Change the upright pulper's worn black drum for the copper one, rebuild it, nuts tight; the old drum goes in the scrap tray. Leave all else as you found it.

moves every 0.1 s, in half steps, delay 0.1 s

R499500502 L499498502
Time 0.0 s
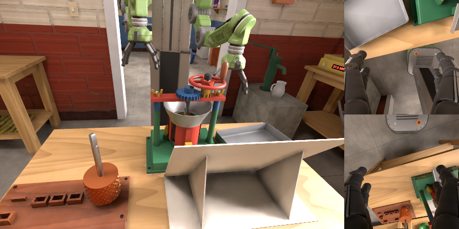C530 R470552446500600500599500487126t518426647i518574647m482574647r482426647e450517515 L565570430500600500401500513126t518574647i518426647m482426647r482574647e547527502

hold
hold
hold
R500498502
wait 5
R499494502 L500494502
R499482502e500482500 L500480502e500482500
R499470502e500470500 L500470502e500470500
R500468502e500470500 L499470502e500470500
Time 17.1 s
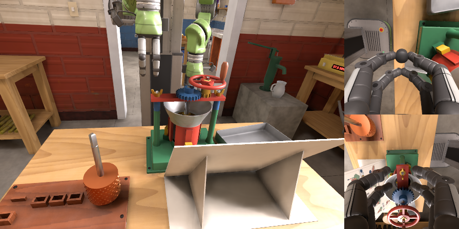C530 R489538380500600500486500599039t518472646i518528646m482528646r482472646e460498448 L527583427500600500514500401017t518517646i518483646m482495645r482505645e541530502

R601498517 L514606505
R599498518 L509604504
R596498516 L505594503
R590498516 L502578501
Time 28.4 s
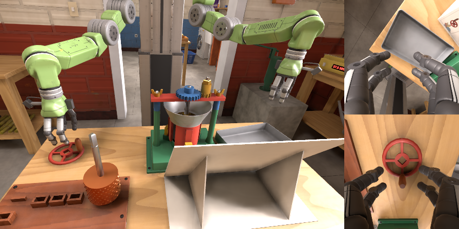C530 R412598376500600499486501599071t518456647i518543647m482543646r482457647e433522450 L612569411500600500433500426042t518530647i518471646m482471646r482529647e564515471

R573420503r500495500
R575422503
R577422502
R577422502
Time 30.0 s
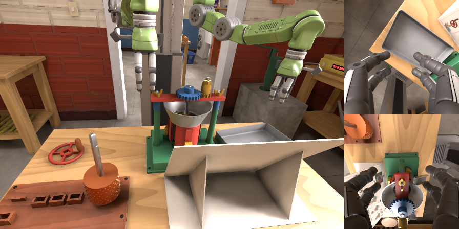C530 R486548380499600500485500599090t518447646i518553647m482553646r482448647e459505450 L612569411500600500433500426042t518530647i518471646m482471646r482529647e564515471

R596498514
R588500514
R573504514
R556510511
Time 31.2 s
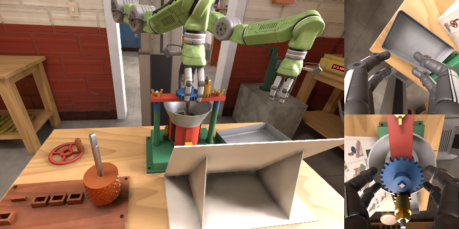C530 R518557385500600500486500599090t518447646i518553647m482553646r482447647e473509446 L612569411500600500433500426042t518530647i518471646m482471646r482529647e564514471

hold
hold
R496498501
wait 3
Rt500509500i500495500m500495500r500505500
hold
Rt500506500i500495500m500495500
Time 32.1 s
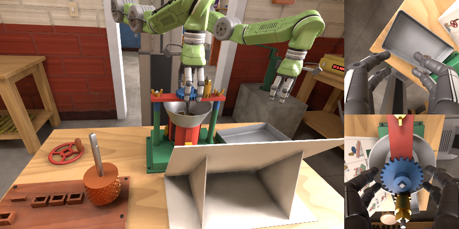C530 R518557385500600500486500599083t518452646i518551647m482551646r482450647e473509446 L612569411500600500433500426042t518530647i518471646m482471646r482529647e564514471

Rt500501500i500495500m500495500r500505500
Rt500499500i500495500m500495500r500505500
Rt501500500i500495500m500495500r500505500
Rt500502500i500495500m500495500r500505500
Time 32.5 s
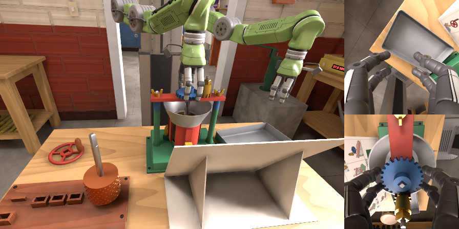C530 R518557385500600500486500599075t518454646i518545647m482545646r482455647e473509446 L612569411500600500433500426042t518530647i518471646m482471646r482529647e564514471

Rt500504500i500495500m500495500r500505500
Rt500505500i500495500m500495500r500505500
Rt500505500i500499500m500500501r500500499
Rt500501500i500499500m500499500r500501500
Rt500509499i500485498m500485498r500514498
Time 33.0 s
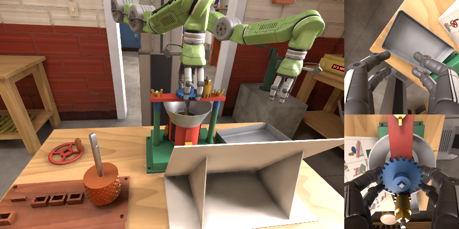C530 R518557385500600500486500599067t518459646i518542647m482542647r482458646e473509446 L612569411500600500433500426042t518530647i518471646m482471646r482529647e564514471

Rt500518497i500471494m500471494r500528495
Rt500525495i500464490m500463490r500536491
R498490500i500465491m500465491
R498474500
R498456500500500500500
R497444503
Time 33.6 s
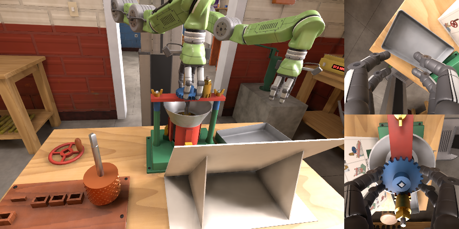C530 R518556385500600500486500599063t519460646i518540646m482539646r482460646e473508446 L612569411500600500433500426042t518530647i518471646m482471646r482529647e564515471

R499452502
R499470502
hold
hold
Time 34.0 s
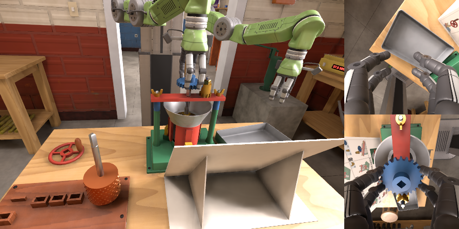C530 R518547385500600500486500599063t519460646i518539646m482539646r482460646e474503445 L612569411500600500433500426042t518530647i518471646m482471646r482529647e564514471

hold
hold
R476496510500502500500
R453498517500506500500
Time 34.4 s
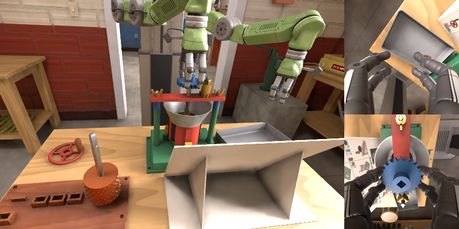C530 R518547385500600500486500599063t519460646i518539646m482539646r482460646e474503445 L612569411500600500433500426042t518530647i518471646m482471646r482529647e564514471

R427498523500508500500
R412498529500510500500
R403500533500512500500
R397502535500514500500
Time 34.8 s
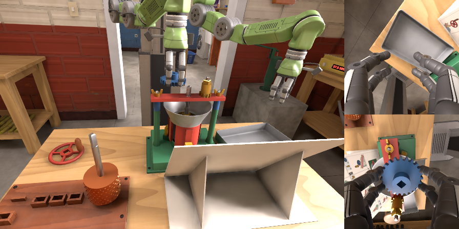C530 R502548390500600500493500600063t519460646i518539646m482539646r482460646e465506452 L612569411500600500433500426042t518530647i518471646m482471646r482529647e564514471

R400508536500514502500
R402516536500514502500
R406532537502514501500
R412546537502516501500
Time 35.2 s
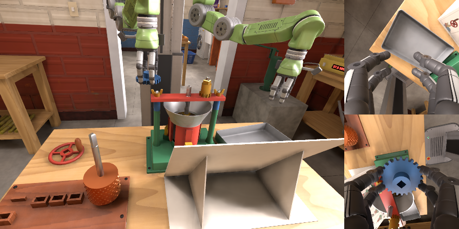C530 R481551397500600499503501600063t519460646i518539646m482539646r482460646e453510464 L612569411500600500433500426042t518530647i518471646m482471646r482529647e564514471

R427564538500516502500
R441578537500516502500
R458588532500516500500
R472592529500514500500
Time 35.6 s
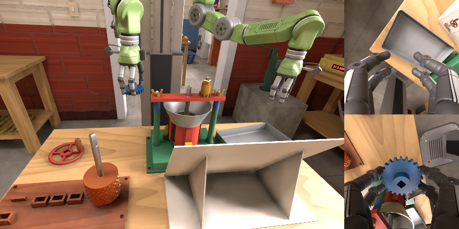C530 R467566404500600500515500599063t519460646i518539646m482539646r482460646e447519476 L612569411500600500433500426042t518530647i518471646m482471646r482529647e564514471

R482596527500512502500
R486598526500512502500
R489598523500512500500
R490600519500510498500
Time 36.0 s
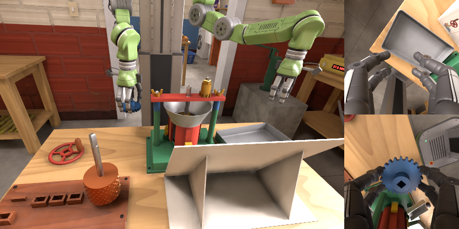C530 R463588410499600501524499597063t519460646i518539646m482539646r482460646e444529483 L612569411500600500433500426042t518530647i518471646m482471646r482529647e564514471

R491598514498506499500
R493594512498504500500
R496582507
R499570504
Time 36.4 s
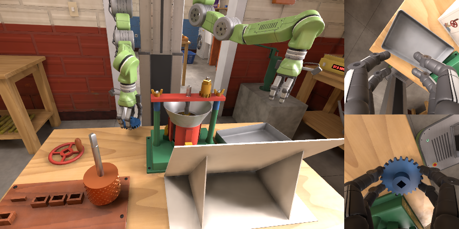C530 R462609412500600501529499596063t519460646i518539646m482539646r482460646e443535486 L612569411500600500433500426042t518530647i518471646m482471646r482529647e564514471

R500552502
R500534502
R498514500
hold
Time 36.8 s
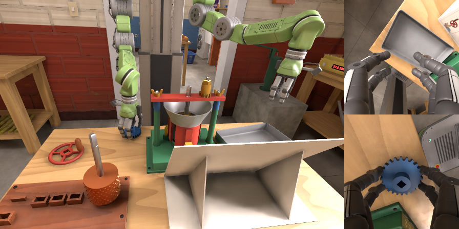C530 R462620412500600500529500596063t519460646i518539646m482539646r482460646e444538485 L612569411500600500433500426042t518530647i518471646m482471646r482529647e564514471

hold
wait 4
R502498501
hold
hold
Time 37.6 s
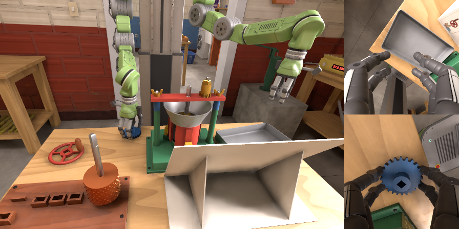C530 R462620412500600500529500596063t519460646i518539646m482539646r482460646e444538485 L612569411500600500433500426042t518530647i518471646m482471646r482529647e564514471

hold
R498500500t500512498i500482497m500482497r500518497
Rt500499500i500499500m500499500r500500501
Ri500501500m500501500r500499500
Rt500499500i500501500m500501500r500499500
Rt500499500i500501500m500501500r500499500
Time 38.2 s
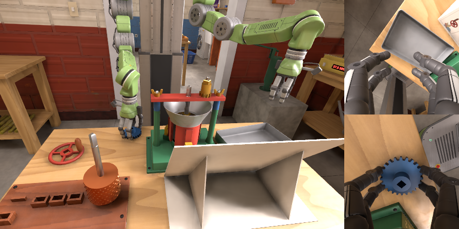C530 R462620412500600500529500596068t519458646i518542646m482542646r482458647e444538485 L612569411500600500433500426042t518530647i518471646m482471646r482529647e564514471

Rt500498500i500502500m500502500r500498500
Rt500491500i500509500m500509500r500491500
Rt500489500i500511500m500513500r500486500
Rt500492500m500510500r500486499
Ri500504500r500490499
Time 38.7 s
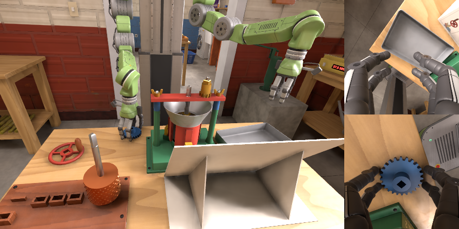C530 R462620412500600500529500596086t519448646i518551647m482552647r482448647e444538485 L612569411500600500433500426042t518530647i518471646m482471646r482529647e564514471

Rm500501500r500499500
Rm500499500r500503500
R499486502r500504500
R499464502r500503500
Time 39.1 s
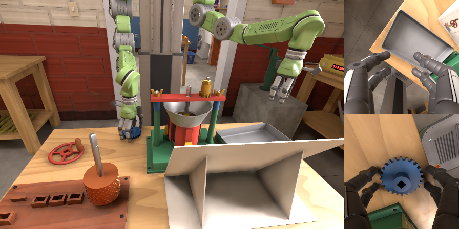C530 R462620412500600500529500596090t519447646i518553647m482554647r482445646e444538485 L612569411500600500433500426042t518530647i518471646m482471646r482529647e564514471

R500438500
R500416498
R503402495499498502500
R506396490499494504500
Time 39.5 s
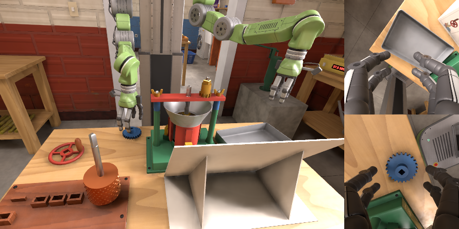C530 R462606412500600499529501596090t519447646i518553647m482553647r482446646e443536487 L612569411500600500433500426042t518530647i518471646m482471646r482529647e564514471

R509396486497492505500
R510396481497492507500
R511396479498490509500
R515396476496488507500
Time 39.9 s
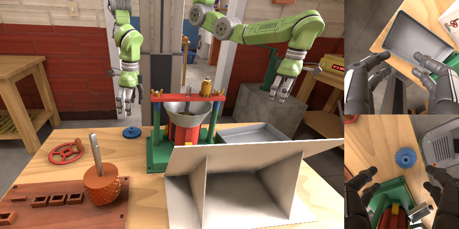C530 R464583408495600497523504597090t519447646i518553647m482553647r482446646e444530485 L612569411500600500433500426042t518530647i518471646m482471646r482529647e564514471

R519398477496488507500
R527402477496490509500
R541408474496490509500
R555416471494488510500
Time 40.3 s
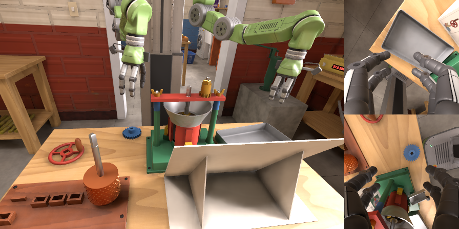C530 R469562403490599492515509598090t519447646i518553647m482553647r482446646e447522477 L612569411500600500433500426042t518530647i518471646m482471646r482529647e564514471

R567426470494486508500
R579438471496488507500
R588452473496488507500
R594464474494488508500
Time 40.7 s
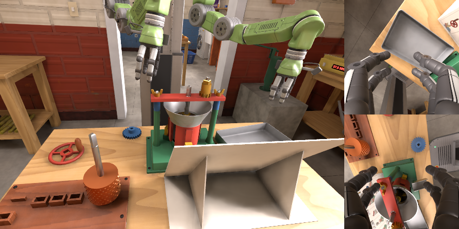C530 R485547396484598487505513599090t519447646i518553647m482553647r482446646e455512467 L612569411500600500433500426042t518530647i518471646m482471646r482529647e564514471

R597472475494488508500
R597476475493490506500
R599478475495490505500
R598478473495490505500
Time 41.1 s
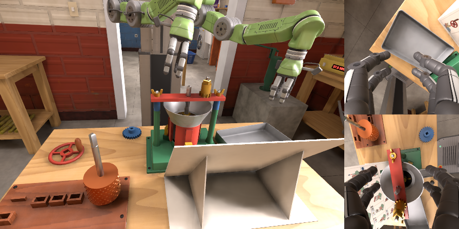C530 R506541390479596482496517598090t519447646i518553647m482553647r482446646e469505457 L612569411500600500433500426042t518530647i518471646m482471646r482529647e564515471

R599482475493488506500
R600490480493488504500
R600502489493488504500
R596514496493490504500
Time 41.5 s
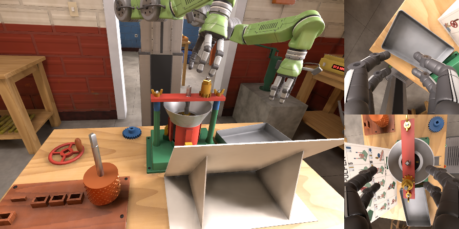C530 R529538385475594477486520597090t519447646i518553647m482553647r482446646e485498449 L612569411500600500433500426042t518530647i518471646m482471646r482529647e564515471

R582522501495490503500
R564524503497492503500
R542520504496494501500
hold
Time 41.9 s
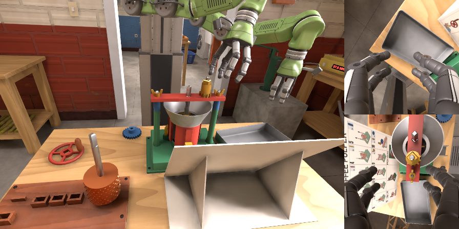C530 R545542385472592473479522595090t519447646i518553647m482553647r482446646e499494447 L612569411500600500433500426042t518530647i518471646m482471646r482529647e564515471

hold
R494500501
hold
Rt500505502i500498501m500498501r500503502
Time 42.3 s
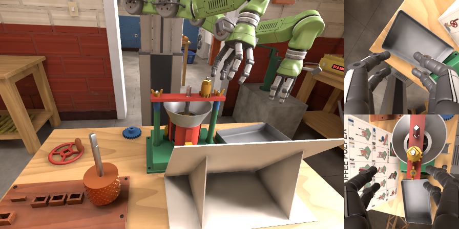C530 R547543385473592472479523595090t519447646i518553647m482553647r482446646e500494447 L612569411500600500433500426042t518530647i518471646m482471646r482529647e564514471

Rt500526507i500484505m500484505r500512506
Rt500551505i500472508m500472508r500524509
Rt499568493i500465508m500465508r500534507
Rt499566478i500472504m500472504r500529504
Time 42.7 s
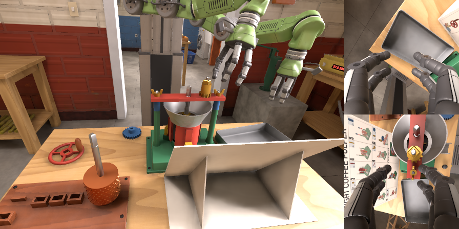C530 R547543385474592472479523595035t519484654i518536653m482536654r482461654e500495447 L612569411500600500433500426042t518530647i518471646m482471646r482529647e564514471

Rt500544478r500519501
Ri500488499m500494500
Rt499518486i500490499m500498499r500505499
Rt496506495i500476491m500488491r500513491
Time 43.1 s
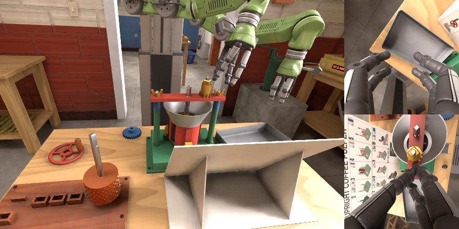C530 R547543384474592472479523595000t518523644i518532658m482515656r482484656e500495447 L612569411500600500433500426042t518530647i518471646m482471646r482529647e564514471

Rt489491500i500473475m500492476r500512476
Rt484478502i500479459m500499460r500503460
Rt488481502i500485460m500504464r500495461
Rt496490500i500496473r500495477
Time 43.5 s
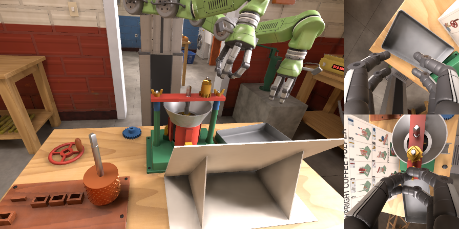C530 R547543384474592472479523595000t504508645i518511629m482507626r482494626e500495447 L612569411500600500433500426042t518530647i518471646m482471646r482529647e564514471

Rt497493500i500504489m500500489
Rt498496501i500502494m500502495r500497496
Rt498497501
R497508503r500499498
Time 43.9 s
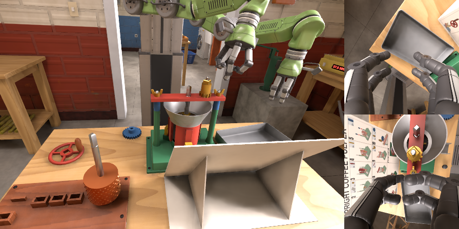C530 R547543384474592472479523595000t501499646i518512610m482510609r482489609e500495447 L612569411500600500433500426042t518530647i518471646m482471646r482529647e564514471

R497524503
R496538501i500499500
R496542501t500501501i500499499
R497540503
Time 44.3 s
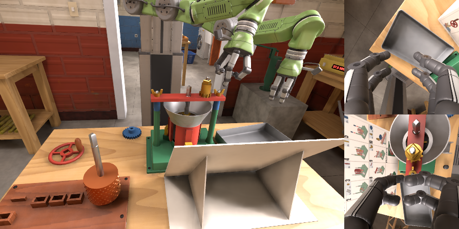C530 R547549384473592472479523595000t500499646i518512609m482511608r482489608e500497447 L612569411500600500433500426042t518530647i518471646m482471646r482529647e564514471

R497532503t500501500
R503522505
R511508512
R514500523
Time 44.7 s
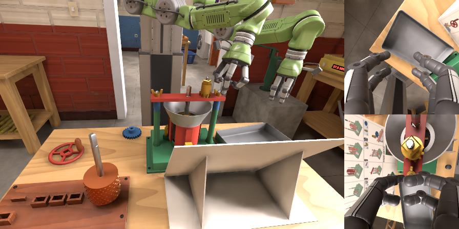C530 R547556385473592472479523595000t500500647i518511608m482511608r482489608e500500447 L612569411500600500433500426042t518530647i518471646m482471646r482529647e564514471

R508496535
R494498543
R471498542
R452498524t500504499
